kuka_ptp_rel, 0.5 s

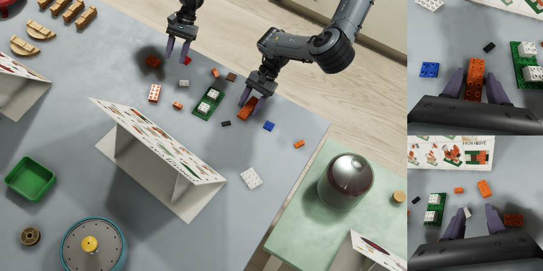R joints 103 55 -135 138 -28 -57 -45, 433 -197 107, 69 12 -71, 17 -99 0, 42. L joints 94 11 -136 123 -60 -62 16, 422 98 21, 69 -6 -72, -9 -100 0, 48. Torso joints 490. Camera 1224 421 1484, -38 -24 -89, -54 84 0

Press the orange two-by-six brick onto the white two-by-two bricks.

L: PTP_REL {A1 -0.38, A2 0.40, A3 1.77, A4 0.17, A5 -2.37, A6 0.32, A7 0.74}
L: GRIP(20.2)
